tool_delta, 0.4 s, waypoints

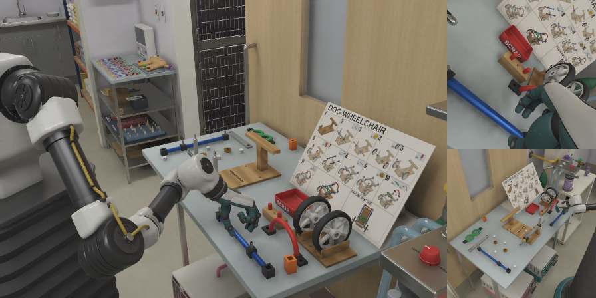R 14 682 956, 8 98 -17, 90 0 43, 35, tips 15 21 124, 24 72 125, 6 71 125, -10 40 67, -21 39 59. Base. Camera 734, -2 42 91, 100 5 0

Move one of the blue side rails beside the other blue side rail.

R501501533500500500501t500500500i500500500m500500500r501500500l500500499 B500500500
